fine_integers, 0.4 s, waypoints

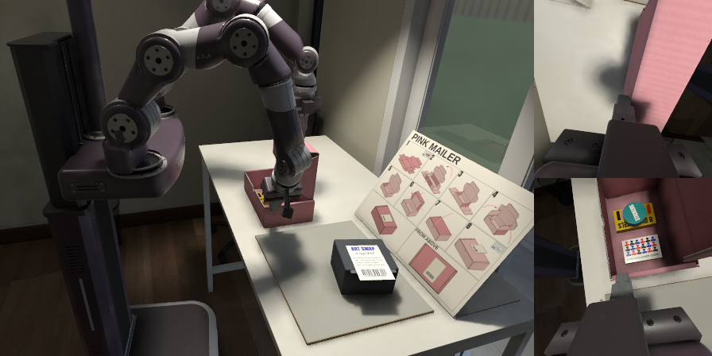R 393 -130 900, -8 52 -85, 99 15 0, 0. L 506 69 1032, 1 0 -100, -99 -15 -1, 0. Base. Camera 225 -980 1433, 15 88 -46, 99 -15 4
39314,-12997,90032,-17526,-20316,-4907,0,50596,6938,103224,-23787,20415,-24,0,0,0,0

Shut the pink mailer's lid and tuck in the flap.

39270,-13121,89519,-17547,-20326,-4855,0,49089,2655,101749,-23790,20485,11,0,4,2,4
